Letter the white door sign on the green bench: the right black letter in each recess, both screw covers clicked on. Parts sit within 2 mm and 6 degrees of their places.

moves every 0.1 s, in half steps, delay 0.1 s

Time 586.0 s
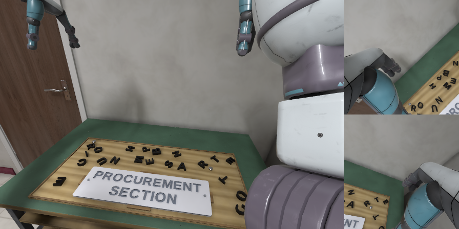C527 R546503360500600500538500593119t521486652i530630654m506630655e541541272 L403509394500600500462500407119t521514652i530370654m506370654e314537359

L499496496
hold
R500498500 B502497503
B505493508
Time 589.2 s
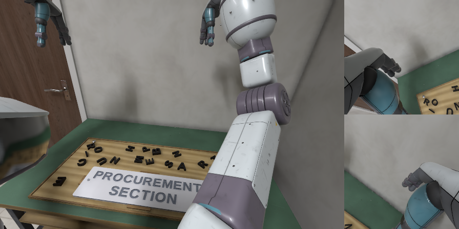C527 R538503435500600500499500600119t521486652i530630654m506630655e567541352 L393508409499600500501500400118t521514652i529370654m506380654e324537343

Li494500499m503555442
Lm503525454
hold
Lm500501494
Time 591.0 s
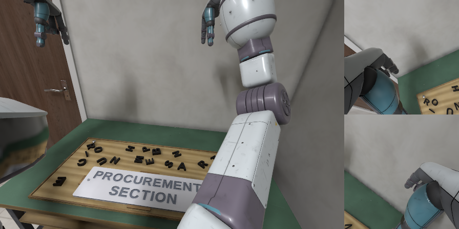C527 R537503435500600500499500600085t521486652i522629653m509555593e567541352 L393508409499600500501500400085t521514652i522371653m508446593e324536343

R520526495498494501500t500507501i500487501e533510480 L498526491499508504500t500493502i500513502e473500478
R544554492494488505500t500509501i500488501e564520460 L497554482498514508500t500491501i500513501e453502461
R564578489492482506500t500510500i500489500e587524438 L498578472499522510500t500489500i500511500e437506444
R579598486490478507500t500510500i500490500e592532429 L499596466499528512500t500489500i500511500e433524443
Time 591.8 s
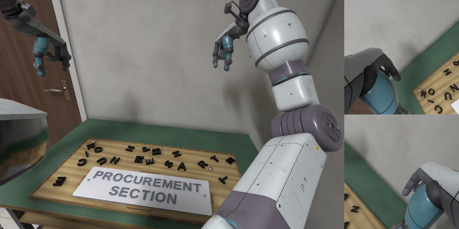C527 R560533430496599488475511596047t522509653i523598646m509554593e592556334 L391539399484599501472497404047t522492653i523403646m508446593e304547328

R581602488486476504500t502511484i502497492 L496606465500530513500t501490486i501503493e459548461
R582604484486476504500t502510483i501497497 L495606461500530513500t502489481i501503497
R580604482487476502500t501504490 L495606459500530513500t501491486
R579606486487476502500t500504495 L496604463502530513500t501496493
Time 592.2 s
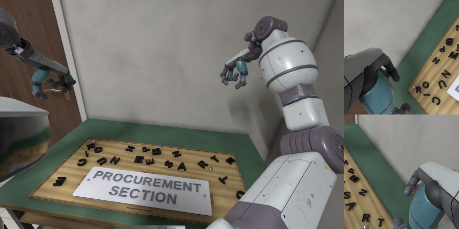C527 R577555427495597478458518589030t524523636i525591635m509554593e598566328 L389561392475597506452493413030t524477637i525409635m508446593e296558320

R576604489487476502500t500502499e513530485 L494594469503528511500t500498499i500501500
R574600490487478500500t500505500i500494498m500500498e510522488 L494572477502520509500t500500502i500504499m500500499e479540473
R567592491488480499500t500500499i500499500m499500500e504518495 L496548484501512504500t500503501i500501500m500500499e488528484
R552570492490484499500t500499500i500499500 L500526492499506502500t500499499i500499500
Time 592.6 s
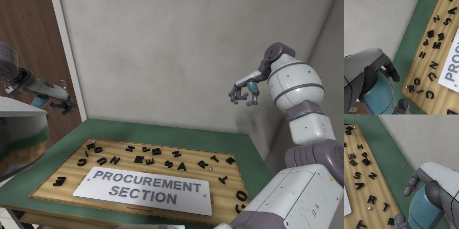C527 R591574424498595470445524580026t524526634i525589635m509555593e600570325 L388578387469594513439491422026t524474634i525411635m508446593e292565314

R533544493494488500500t500500499i499503501m500500501
R516524496 Li500499500m500500501
R504510499499498498500 L498500499
R500500500
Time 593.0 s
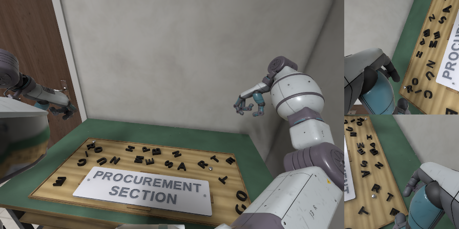C527 R599585422501594465438528573025t524526633i525589635m508554593e600573325 L388581386468594514437490423025t524473633i525410635m509446593e291567313

hold
Rt500499500
R491508502502502501500t500498500i500502500
R476522503
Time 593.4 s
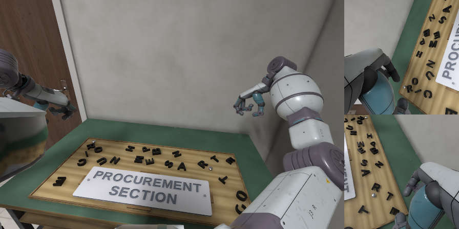C527 R599585422502594465438529573026t524526633i525590635m508554593e600573325 L388581385469594514437490423025t524473633i525410635m508446593e291566313

R452544507506502500500
R430562513510504501500
R415576513510506501500
R408582515512508501500e518540466
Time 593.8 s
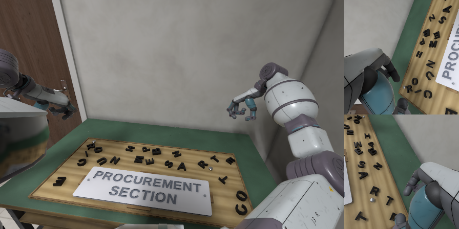C527 R588595424501595469440525576028t524525633i525592635m508554593e603581320 L388581385469594514437490423025t524473633i525410635m508446593e291567313

R406582514512508501500
R404582514512508501500
R404584514514508502500
R406584514514506502500
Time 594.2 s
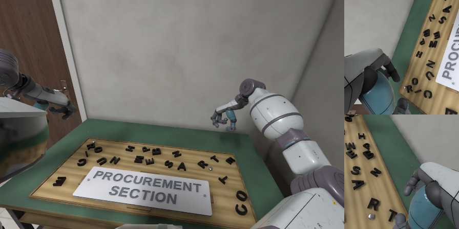C527 R570610427500597476444520580028t524525633i525592635m508554593e605587316 L388581385469594514437490423025t524473633i525410635m508446593e291566313

R406582514514506502500
R406584514512508501500e497532497
R406584514512508501500e493530502
R404584516513506500500
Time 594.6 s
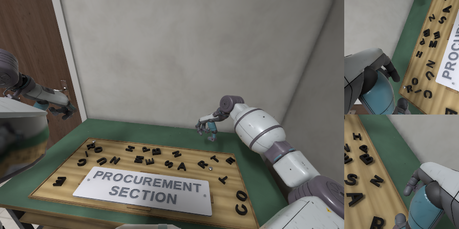C527 R548630431499599485449512585028t524525633i525592635m508554593e604596315 L388581385469594514437490423025t524473633i525410635m508446593e291567313

R404582516515506500500
R404584514515508500500 L500502500
R411578513513506500500
R419572514511506499500
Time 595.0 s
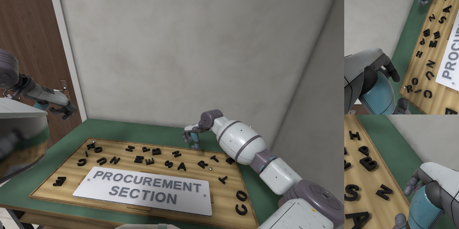C527 R531646434499600493452506588028t524525633i525592635m508554593e601603318 L388581385469594514437490423025t524473633i525410635m508446593e291567313

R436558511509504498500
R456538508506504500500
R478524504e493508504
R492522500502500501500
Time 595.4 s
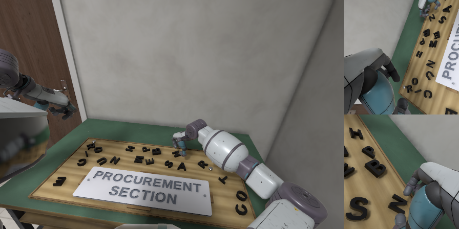C527 R516658437500600499456501590028t524525633i525592635m508554593e595611322 L388581386469594514437490423025t524473633i525410635m508446593e291567313

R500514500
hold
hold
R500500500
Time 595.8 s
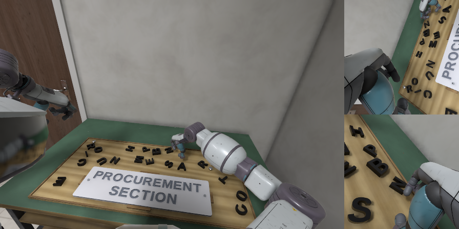C527 R516661437500600500455500589028t524525633i525592635m508554593e595611321 L388581385469594514437490423025t524473633i525410635m508446593e291566313

R500500500 Lt500501500i500499500
R499470510502494501500 L505512506500494500500t500502500i500498500
R499430525502484501500 L509530513499484498500
R499408533500480500500 L518560530498466493500
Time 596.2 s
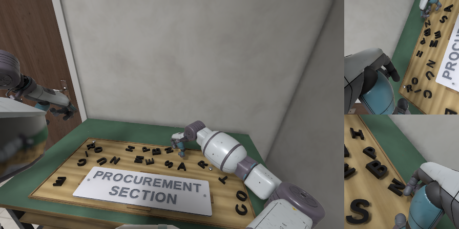C527 R516657438500600501453499588028t524525633i525592635m508554593e595610322 L388582386468594513439490421027t524475633i525409635m508446593e291567313

R499414531498480499500 L524588545497448489500
R500442523500486500500 L530608555498438487500
R501474511500494500500 L534614556500434485500e541540560
L534616554504432487500e545544561
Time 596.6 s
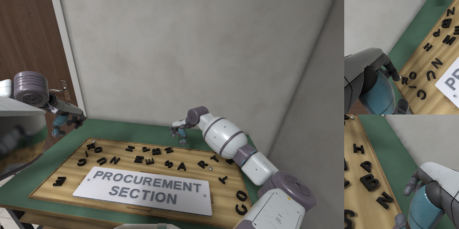C527 R516641444500600501442499582028t524525633i525592635m508554593e592605328 L394601395475597499472492404028t524475633i525408635m508446593e297573322

Re502492501 L535614552506432487500e551552561
L533614551508432488500e555560560
L532616553508432488500e560564557
L530622553510432488500e565572555
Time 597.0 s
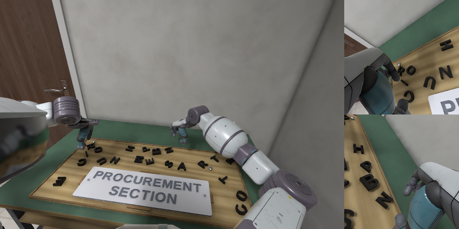C527 R516642443500600500442500582028t524525633i525592635m508554593e592605329 L402628407489599492526495404028t524475633i525408635m508446593e310587338

R499498502 L533616551511432491500e570572552
L532612547512434493500e574574547
L529602542512440495500e572570540
L522580531511454497500e559554528
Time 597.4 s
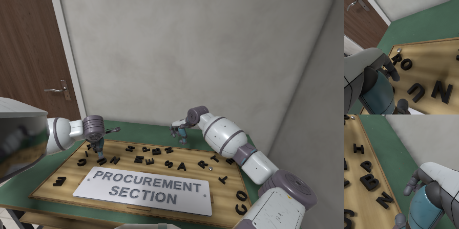C527 R516641444500600500442500582028t524525633i525592635m508554593e592604329 L409651417499600496567498426028t524475633i525408635m508446593e325602347

L515554521509468498500
L507532512504482499500
L503526503502494501500
L500516500
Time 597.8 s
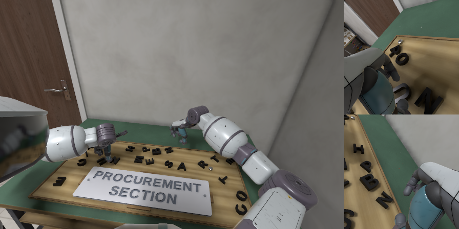C527 R516641444500600500442500582028t524525633i525592635m508554593e592604329 L411660421500600499578500437028t524475633i525408635m508446593e331608349

L500506500
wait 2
L500502500
L498504499500504500500
L494508498
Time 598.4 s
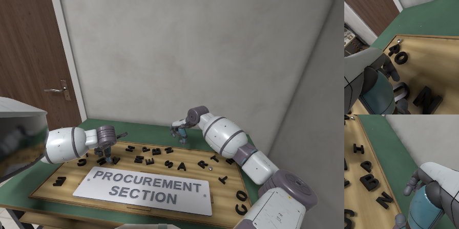C527 R516641444500600500442500582028t524525633i525592635m508554593e592604329 L411661421500600500577500437028t524475633i525408635m508446593e330608349

L492510498500506500500
L494510500500506500500
L494508500500506500500
L492510500500504500500
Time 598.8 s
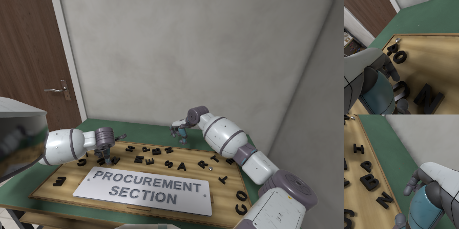C527 R516641444500600500442500582028t524525633i525592635m508554593e592604329 L410663420499600500575500433028t524475633i525408635m508446593e328609348

L492510500
L494510500501502498500
L494510500
L494510500
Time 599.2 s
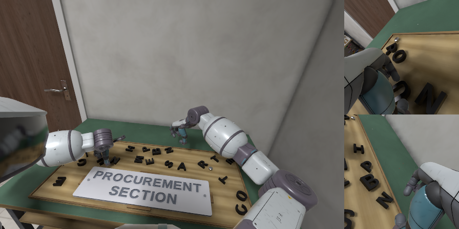C527 R516641444500600500442500582028t524525633i525592635m508554593e592604329 L409665420500600500573500432028t524475633i525408635m508446593e327609347

L493510502
L493510502
L494510500
L492510500
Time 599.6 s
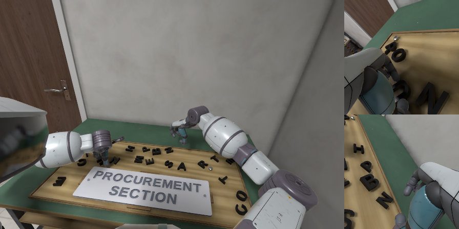C527 R516641444500600500442500582028t524525633i525592635m508554593e592604329 L407667421500600500573500432028t524475633i525408635m508446593e326610345

L491508502e496496499
L500500500
Li499498501
Li499498501
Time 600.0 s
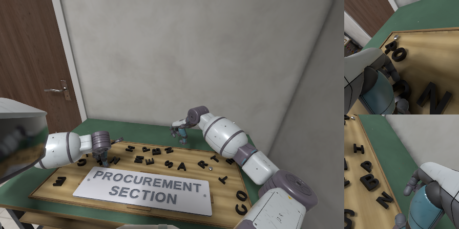C527 R516641444500600500442500582028t524525633i525592635m508554593e592604329 L407668421500600500573500432028t524475633i525409635m508446593e326609345

L500500500
hold
hold
L500494500500496500500
L500490500500492500500
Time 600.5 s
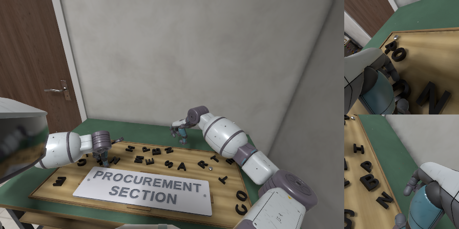C527 R516641444500600500442500582028t524525633i525592635m508554593e592604329 L407667421500600500574500433028t524475633i524408635m508446593e326609345

L501488502500492500500
L502492501499494502500i500501500
hold
L500498500500498500500
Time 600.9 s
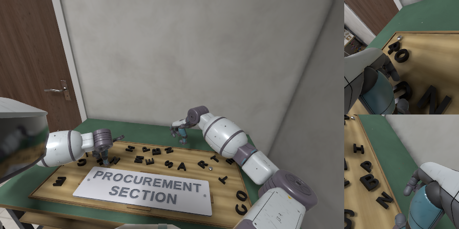C527 R516641444500600500442500582028t524525633i525592635m508554593e592604329 L407665421500600500577500436028t524475633i524408635m508446593e327609346

hold
L500500500
Lt500498500i500502500
Lt500495500i501505500
Li501505500
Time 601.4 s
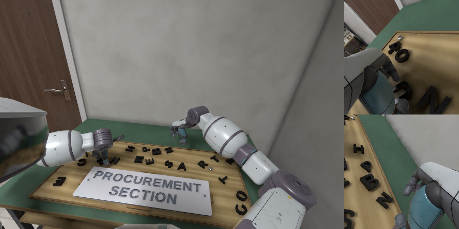C527 R516641444500600500442500582028t524525633i525592635m508554593e592604329 L407665421500600500577500437026t524474633i525409635m508446593e327609347

Lt500496500i501505500
Li500505500
Lt500498500i500505500
Lt500502500i500501500
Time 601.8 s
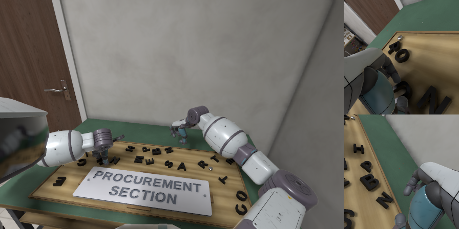C527 R516641444500600500442500582028t524525633i525592635m508554593e592604329 L407665421500600500577500436019t524470633i525416636m508446593e327609347

Lt500499499i500502499m500500498
Lt501496499i501504498m500501496
hold
Lt500494499i501507498m500500496
Lm500500496
